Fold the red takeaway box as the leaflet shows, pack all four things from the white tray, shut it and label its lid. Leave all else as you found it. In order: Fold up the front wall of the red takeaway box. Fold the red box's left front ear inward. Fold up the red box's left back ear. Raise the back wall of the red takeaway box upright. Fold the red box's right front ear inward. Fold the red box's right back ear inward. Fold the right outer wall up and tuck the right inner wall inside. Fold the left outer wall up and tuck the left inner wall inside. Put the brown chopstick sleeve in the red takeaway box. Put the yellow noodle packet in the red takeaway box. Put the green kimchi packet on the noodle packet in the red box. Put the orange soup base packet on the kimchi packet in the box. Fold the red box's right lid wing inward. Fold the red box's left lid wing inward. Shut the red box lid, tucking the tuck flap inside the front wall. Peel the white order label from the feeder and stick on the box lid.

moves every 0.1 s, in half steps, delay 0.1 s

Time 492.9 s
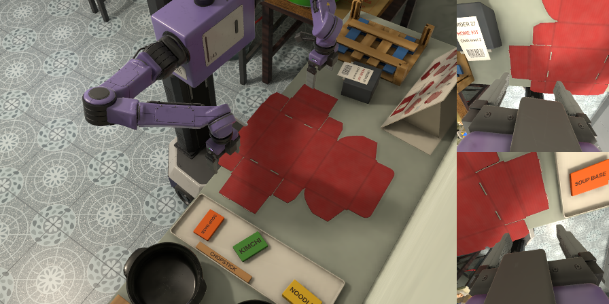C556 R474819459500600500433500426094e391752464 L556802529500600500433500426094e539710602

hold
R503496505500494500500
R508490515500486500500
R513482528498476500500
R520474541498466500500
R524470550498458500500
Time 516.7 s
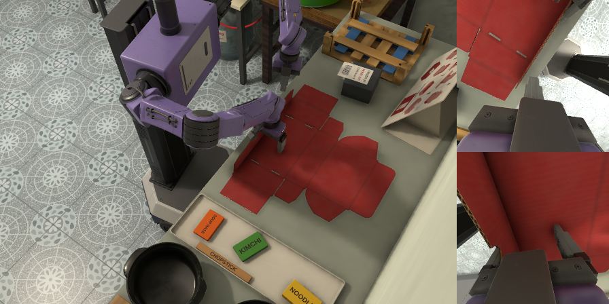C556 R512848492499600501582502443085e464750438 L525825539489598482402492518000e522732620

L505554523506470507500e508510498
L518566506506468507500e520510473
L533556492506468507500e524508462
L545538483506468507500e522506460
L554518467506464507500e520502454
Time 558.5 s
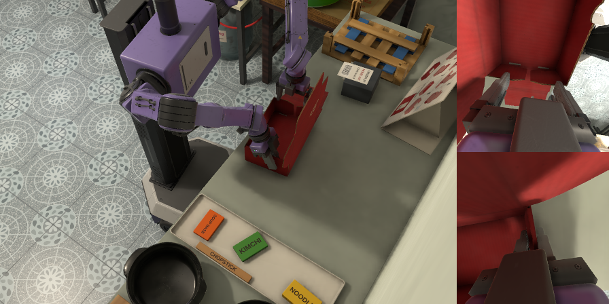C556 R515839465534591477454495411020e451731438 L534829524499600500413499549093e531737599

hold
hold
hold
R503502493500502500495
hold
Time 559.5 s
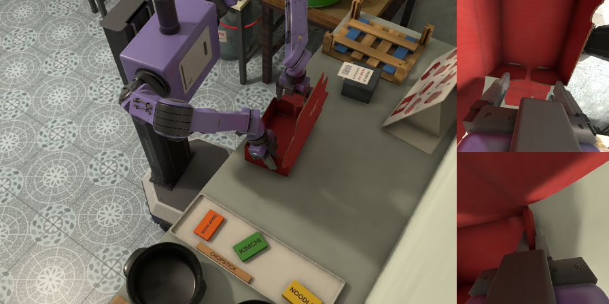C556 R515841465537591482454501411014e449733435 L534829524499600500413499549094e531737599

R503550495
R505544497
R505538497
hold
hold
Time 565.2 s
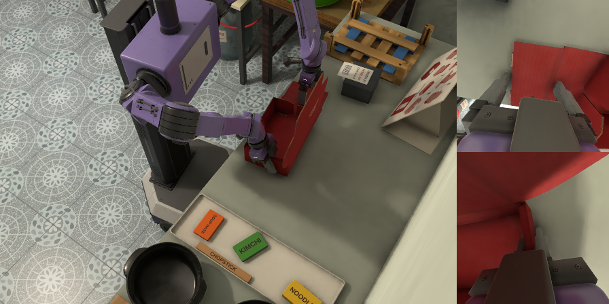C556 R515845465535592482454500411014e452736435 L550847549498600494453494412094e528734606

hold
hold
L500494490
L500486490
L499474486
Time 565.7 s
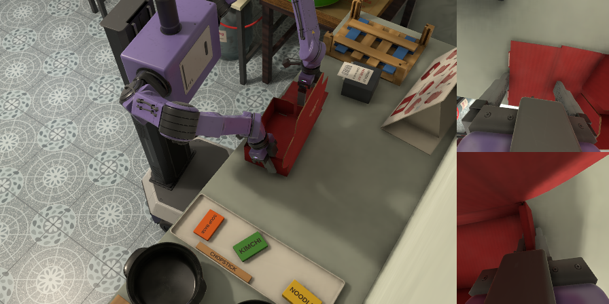C556 R515845465535592482454500411014e452736435 L550847548498600495454494412094e528733605

L496466484
L493458477
L489452472
L486454464
L482456459e488486501
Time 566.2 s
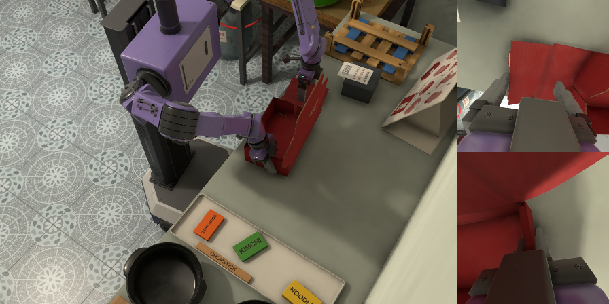C556 R515845465535592482454500411014e452736435 L549839547498600495454495411094e525729606

L479462454
L479468456
L496478482493502506500
L514484517487502507488
L535486553484500510500
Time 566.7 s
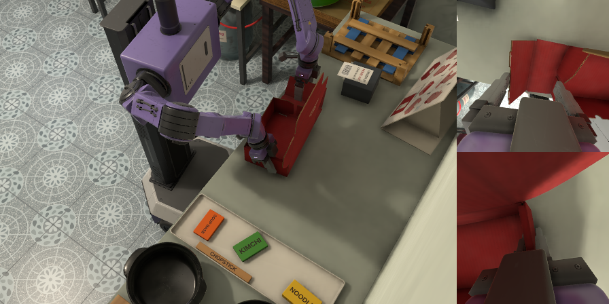C556 R515845465535592482454500411014e452736435 L545830540498600495454495412094e522725604

L547488577480500511476e493544621
L551508585478500513500e495562620
R505520497 L550530581478500513460e497576612
L543550568480500513460
L532562550484500510471
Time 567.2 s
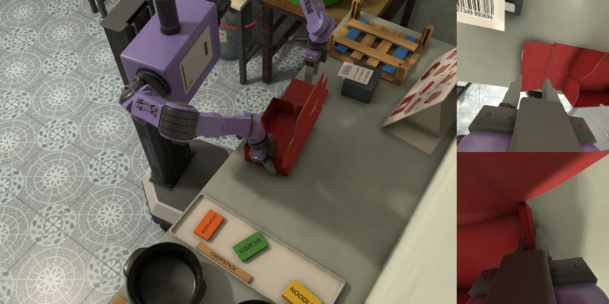C556 R515845465535592482454500411014e452736435 L553830555490598480454478414029e521735628

L521580528487500507500
L511590510489500507500
L504570501
hold
L503512497
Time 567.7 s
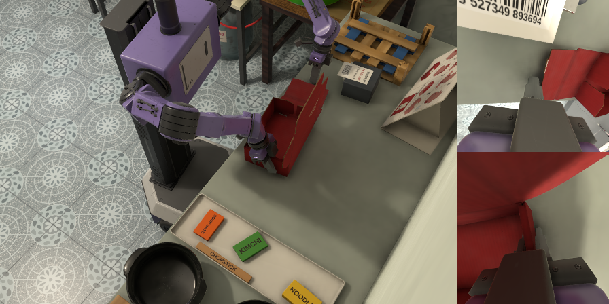C556 R515845465535592482454500411014e452736435 L557845562484594470456466417000e524748634

hold
hold
L494504483
L485500471e505494486
L484484467e502488489
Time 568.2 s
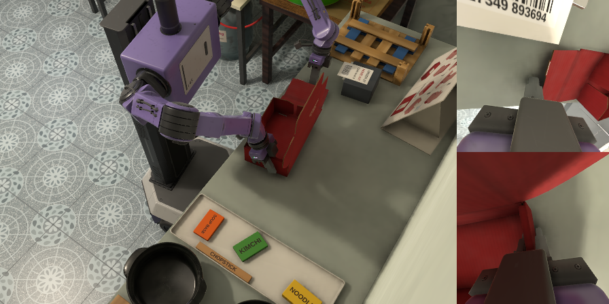C556 R515845465535592482454500411014e452736435 L556847561484594470456466417000e524748634

L487460470e491480498
L486432464498498499500e484468502
L479416456497498497500e478460501
L478412452497498495500e475456500
L478416452496498493520e475458500
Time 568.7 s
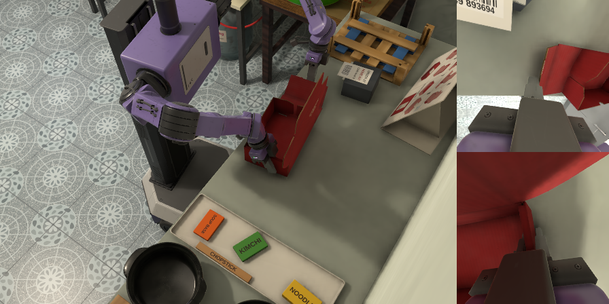C556 R515845465535592482454500411014e452736435 L552834554487594469456466417000e522743633

L478432452494496491500
L476450448493494489540
L475466444493494487530
L471474439493496487524
L467482430491496488500
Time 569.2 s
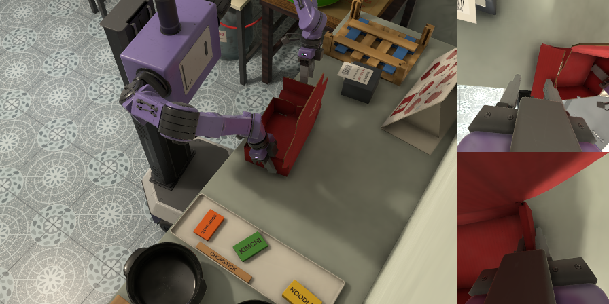C556 R515845465535592482454500411014e452736435 L547821543496594465456467416065e518734631

L463492420491494488500e497456441
L461506411493496489500e503454415
L463522404494496491500e506456394
L471536412494498491500e504464386
L481546426496498491496e495466382
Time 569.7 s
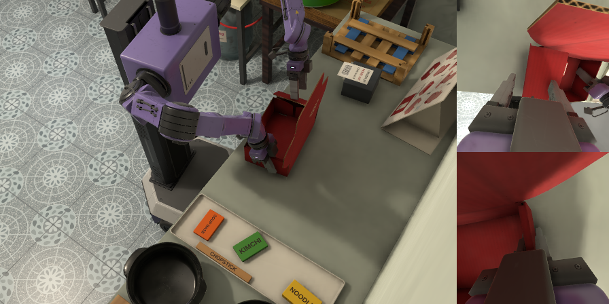C556 R515845465535592482454500411014e452736435 L538821525506591460457466416071e517724616

L494546446507496484500e471458367
L504542462519496477490
L513542474528498471500
L518544481532498470495
L522546491528498471500
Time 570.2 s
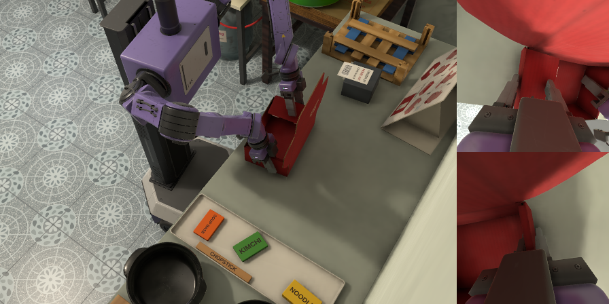C556 R515845465535592482454500411014e452736435 L537830516521593470454482413052e511715586

L523542495523498474500
L518530498514500482500e456508426
Le502510481
L506508499e538510522
Le557514542
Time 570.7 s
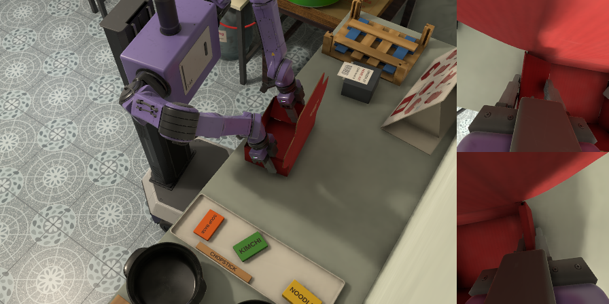C556 R515845465535592482454500411014e452736435 L540836515534592482453500412052e500715564

L506506499501500498492e562520545
L510514500505500495493e539520516
L515522501506500490492e510516483
L515522505510500489500
L514518505509500494489
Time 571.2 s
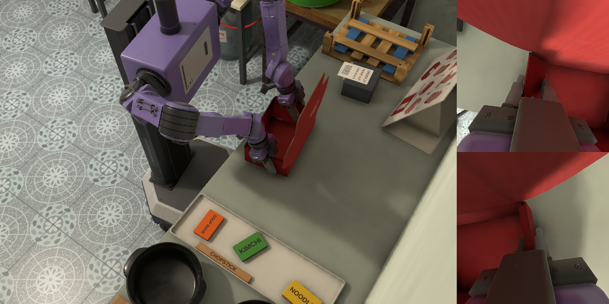C556 R515845465534592482454500411014e452736435 L541837516538591485454504411038e509718570

L512510509
L510510508500500502490
L510508506493500504490
L506510501489500507493
L506508499491500506500
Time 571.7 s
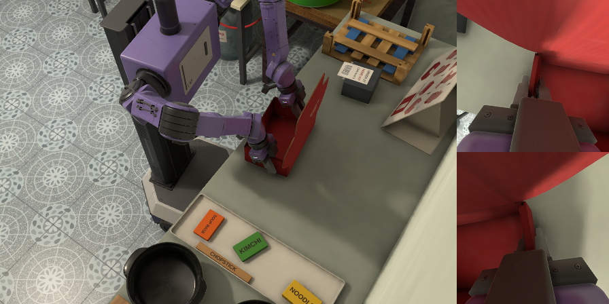C556 R515845465534592482453500411014e452736435 L542838518538591484454504411019e508718569

hold
hold
L506506499502500500494
hold
L506510499
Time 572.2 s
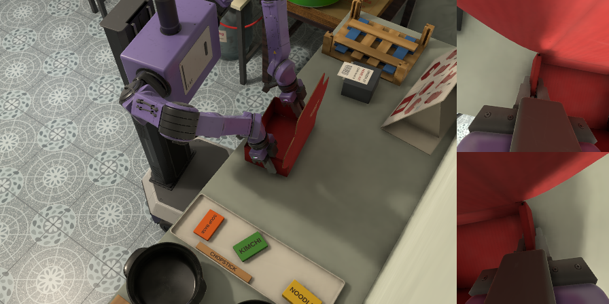C556 R515845465534592482453500411014e452736435 L542839518536591481454500411015e509718571

L506524499
L506542499
L503552497
L503554497
L505548495500500502507
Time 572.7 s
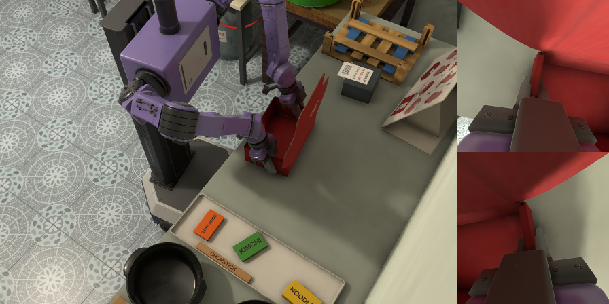C556 R515845465534592482454500411014e452736435 L543842518537591481454500411014e509719568

L505544495
hold
L505534495
hold
hold
